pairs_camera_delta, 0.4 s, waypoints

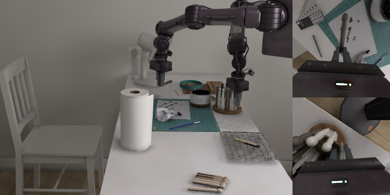R 450 26 1995, -1 95 31, 57 26 -78, 20. L 74 -72 2060, 0 95 31, 78 19 -59, 11. Base. Camera 687, 0 -95 -31

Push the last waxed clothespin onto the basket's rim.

R: position x=+0 y=-12 z=-5 rotation rx=+0.0 ry=+0.3 rz=-0.1 grip=+7 | L: position x=+0 y=+0 z=-1 rotation rx=+0.2 ry=+0.0 rz=-0.1 grip=-11 | base forward=+0 left=+0 turn_left=+0.0
